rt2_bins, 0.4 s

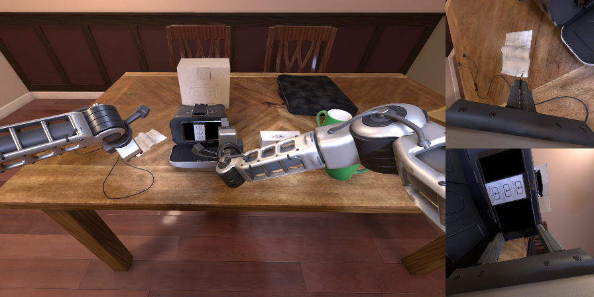R 628 -14 75, 98 6 -17, 17 1 99, 69. L 564 273 69, 57 21 -80, -58 -59 -57, 4. Head -1 42. Camera 124 -1 449, 75 -1 -66, -1 -100 0

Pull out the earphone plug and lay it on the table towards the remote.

0 128 128 128 128 128 128 119 113 142 124 103 169 154 255 128 128
